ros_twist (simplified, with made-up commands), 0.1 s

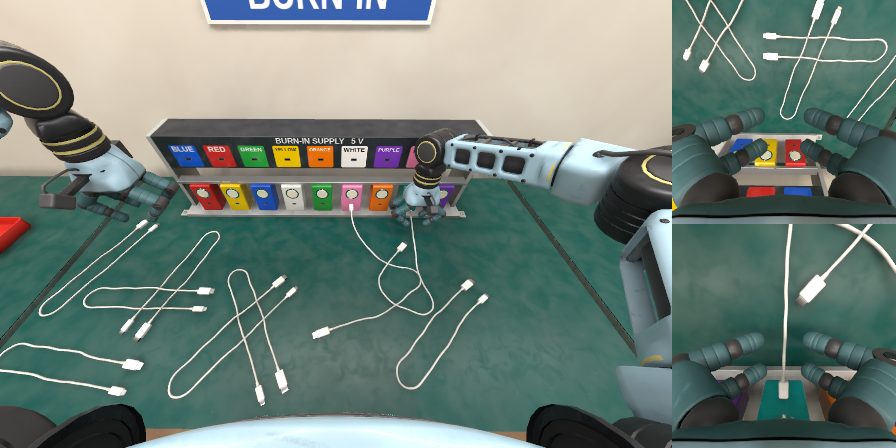R 535 -214 40, -11 -1 -99, 0 100 -1, 33, tips 19 -24 109, 19 24 109, -19 25 110, -19 -25 110. L 407 346 213, 0 0 -100, 0 100 0, 33, tips 19 25 110, 19 -25 110, -19 -25 110, -19 25 110. Base. Head 0 50. Camera 131 1 521, 64 0 -77, 0 -100 0

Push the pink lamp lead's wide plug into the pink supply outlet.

right_twist: {linear: {x: -0.188, y: 0.069, z: 0.033}, angular: {x: -0.01, y: -0.05, z: 0.67}}
right_gripper: {position: 0.033}
right_thumb: {thumb_x: 0.000, thumb_y: 0.000, thumb_z: 0.000}
right_index: {index_x: 0.000, index_y: 0.000, index_z: 0.000}
right_middle: {middle_x: 0.000, middle_y: 0.000, middle_z: 0.000}
right_ring: {ring_x: 0.000, ring_y: 0.000, ring_z: 0.000}
left_twist: {linear: {x: 0.000, y: 0.000, z: 0.000}, angular: {x: 0.00, y: 0.00, z: 0.00}}
left_gripper: {position: 0.034}
left_thumb: {thumb_x: 0.000, thumb_y: 0.000, thumb_z: 0.000}
left_index: {index_x: 0.000, index_y: 0.000, index_z: 0.000}
left_middle: {middle_x: 0.000, middle_y: 0.000, middle_z: 0.000}
left_ring: {ring_x: 0.000, ring_y: 0.000, ring_z: 0.000}
cmd_vel: {linear: {x: 0.000, y: 0.000}, angular: {z: 0.00}}
head: {pan: 0.00, tilt: 0.00}
